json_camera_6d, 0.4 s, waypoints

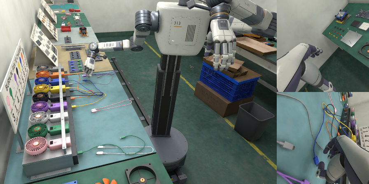R -384 -115 1551, -51 80 32, 32 53 -79, 13, tips 17 27 106, 17 67 107, 6 43 74, -10 40 66, -21 39 59. L 263 -115 747, -5 84 54, -4 -54 84, 96, tips 15 12 123, 21 -106 124, 4 -106 125, -13 -107 122, -28 -104 102. Base. Camera 791, 5 -84 -54
{"right": {"position": [-0.384, -0.115, 1.551], "rotation": [0.797, 0.298, 0.525, 0.322, 0.525, -0.787], "gripper": 0.013, "thumb": [0.017, 0.027, 0.106], "index": [0.017, 0.067, 0.107], "middle": [0.006, 0.043, 0.074], "ring": [-0.010, 0.040, 0.066], "little": [-0.021, 0.039, 0.059]}, "left": {"position": [0.263, -0.115, 0.747], "rotation": [-0.998, -0.018, -0.063, -0.043, -0.541, 0.840], "gripper": 0.096, "thumb": [0.015, 0.012, 0.123], "index": [0.021, -0.106, 0.124], "middle": [0.004, -0.106, 0.125], "ring": [-0.013, -0.107, 0.122], "little": [-0.028, -0.104, 0.102]}, "base": [0.000, 0.000, 0.000]}

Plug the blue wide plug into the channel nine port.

{"right": {"position": [-0.393, -0.097, 1.558], "rotation": [0.777, 0.569, 0.267, -0.100, 0.532, -0.841], "gripper": 0.013, "thumb": [0.017, 0.027, 0.106], "index": [0.017, 0.067, 0.107], "middle": [0.006, 0.043, 0.074], "ring": [-0.010, 0.040, 0.066], "little": [-0.020, 0.039, 0.059]}, "left": {"position": [0.262, -0.114, 0.747], "rotation": [-0.998, -0.017, -0.062, -0.043, -0.541, 0.840], "gripper": 0.096, "thumb": [0.015, 0.012, 0.123], "index": [0.021, -0.106, 0.124], "middle": [0.004, -0.106, 0.125], "ring": [-0.013, -0.107, 0.122], "little": [-0.028, -0.104, 0.102]}, "base": [0.000, 0.000, 0.000]}
